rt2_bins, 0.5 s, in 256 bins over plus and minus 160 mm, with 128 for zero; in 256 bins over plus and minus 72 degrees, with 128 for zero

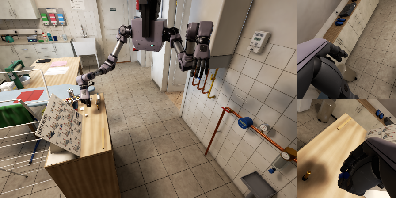R 550 -374 89, 0 0 -100, 80 60 0, 12, tips 15 32 124, 21 58 125, 5 59 125, -12 42 57, -27 39 52. L 593 425 530, 0 0 -100, -100 0 0, 96, tips 15 12 123, 26 -105 124, 5 -106 125, -16 -106 122, -40 -102 103. Base. Camera 1357 371 831, -80 -21 -57, -27 96 3

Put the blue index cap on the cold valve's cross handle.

0 95 39 161 128 128 112 254 128 126 129 128 128 128 128 128 128 128 128 128 128 128 128 128 128 128 128 128 128 0 128 128 128 128 128 128 128 128 128 128 128 128 128 128 128 128 128 128
